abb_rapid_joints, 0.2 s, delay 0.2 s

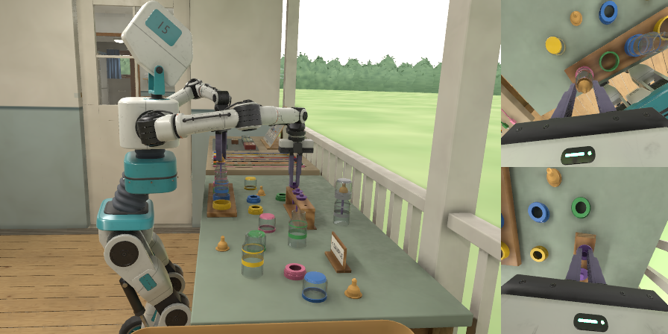R joints 101 21 -103 63 -77 87 -39, 584 -152 106, 0 0 -100, 98 -18 0, 13. L joints 119 40 -104 123 111 -83 47, 347 138 155, 0 0 -100, -53 -85 0, 42. Torso joints 327. Base. Camera 24 -1574 493, 25 94 -21, 97 -25 2
T_ROB_R: MoveAbsJ [100.9,20.6,-103.1,62.6,-76.8,86.6,-39.0], vmax, fine, tool0;
T_ROB_R: g_MoveTo 13.4;
T_ROB_L: MoveAbsJ [118.9,40.4,-103.7,123.1,111.3,-83.2,46.9], vmax, fine, tool0;
T_ROB_L: g_MoveTo 42.3;
Set_torso [327.0];
Set_base [0.0,0.0,0.0];

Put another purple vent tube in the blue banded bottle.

T_ROB_R: MoveAbsJ [107.3,18.9,-100.0,58.4,-73.9,94.9,-40.7], vmax, fine, tool0;
T_ROB_R: g_MoveTo 7.1;
T_ROB_L: MoveAbsJ [123.3,40.0,-100.0,115.8,117.7,-89.8,48.8], vmax, fine, tool0;
Set_base [0.0,-0.1,0.0];
